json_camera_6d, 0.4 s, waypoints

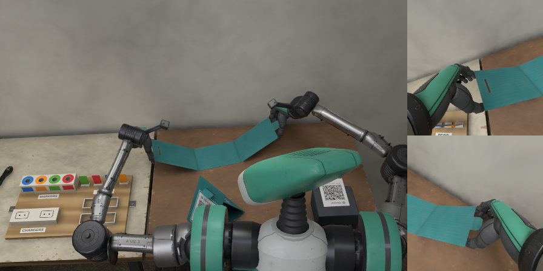R 252 -26 1692, -21 74 65, -12 -67 73, 71, tips 14 4 124, 21 90 126, 4 90 125, -12 90 122, -28 91 108. L -182 54 1643, 23 67 71, 27 65 -71, 71, tips 14 -4 124, 21 -90 125, 4 -90 125, -12 -90 122, -27 -91 108. Base. Camera 1247, -7 -72 -69
{"right": {"position": [0.252, -0.026, 1.692], "rotation": [-0.971, -0.070, -0.230, -0.124, -0.674, 0.728], "gripper": 0.071, "thumb": [0.014, 0.004, 0.124], "index": [0.021, 0.090, 0.126], "middle": [0.004, 0.090, 0.125], "ring": [-0.012, 0.090, 0.122], "little": [-0.028, 0.091, 0.108]}, "left": {"position": [-0.182, 0.054, 1.643], "rotation": [0.933, -0.359, 0.032, 0.275, 0.653, -0.706], "gripper": 0.071, "thumb": [0.014, -0.004, 0.124], "index": [0.021, -0.090, 0.125], "middle": [0.004, -0.090, 0.125], "ring": [-0.012, -0.090, 0.122], "little": [-0.027, -0.091, 0.108]}, "base": [0.000, 0.000, 0.000]}

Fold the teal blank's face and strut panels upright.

{"right": {"position": [0.209, -0.046, 1.659], "rotation": [-0.968, -0.082, -0.235, -0.120, -0.673, 0.730], "gripper": 0.071, "thumb": [0.015, 0.004, 0.124], "index": [0.021, 0.090, 0.126], "middle": [0.004, 0.091, 0.125], "ring": [-0.012, 0.091, 0.122], "little": [-0.027, 0.092, 0.108]}, "left": {"position": [-0.136, 0.008, 1.614], "rotation": [0.949, -0.311, 0.050, 0.248, 0.641, -0.726], "gripper": 0.071, "thumb": [0.016, -0.004, 0.125], "index": [0.021, -0.089, 0.125], "middle": [0.004, -0.089, 0.125], "ring": [-0.012, -0.090, 0.122], "little": [-0.028, -0.092, 0.108]}, "base": [0.000, 0.001, 0.001]}
